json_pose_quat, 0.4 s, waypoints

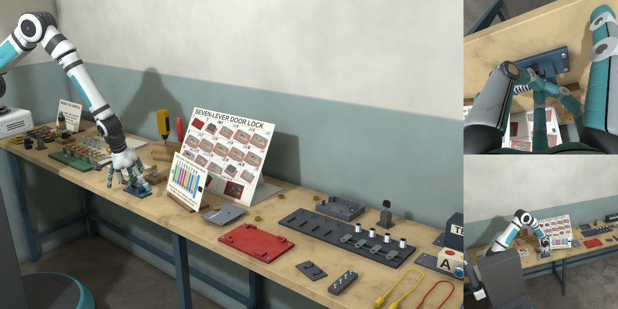R 272 -499 43, 25 -4 -97, 96 15 24, 0, tips 0 -5 132, 92 -30 144, 6 6 132, -6 4 133, -95 -31 143. Base. Camera -876 -1740 750, 77 53 -35, 55 -83 -5
{"arm": {"position": [0.272, -0.499, 0.043], "rotation": [0.111, 0.649, 0.750, 0.067], "gripper": 0.000, "thumb": [0.000, -0.005, 0.132], "index": [0.092, -0.030, 0.144], "middle": [0.006, 0.006, 0.132], "ring": [-0.006, 0.004, 0.133], "little": [-0.095, -0.031, 0.143]}, "base": [0.000, 0.000, 0.000]}

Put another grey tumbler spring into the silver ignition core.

{"arm": {"position": [0.273, -0.499, 0.041], "thumb": [0.000, 0.005, 0.124], "middle": [-0.003, -0.004, 0.121], "ring": [0.004, -0.007, 0.118], "little": [-0.099, -0.033, 0.140]}}
